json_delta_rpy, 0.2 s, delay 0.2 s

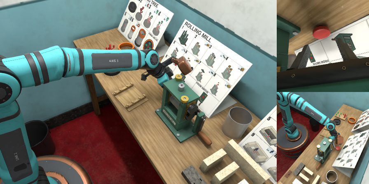R 812 -106 69, 51 -33 -79, 55 83 1, 68. Camera 226 -553 800, 43 53 -73, 77 -64 0

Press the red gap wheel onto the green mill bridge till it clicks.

{"arm": {"position": {"x": 0.0, "y": -0.8, "z": -0.3}}}
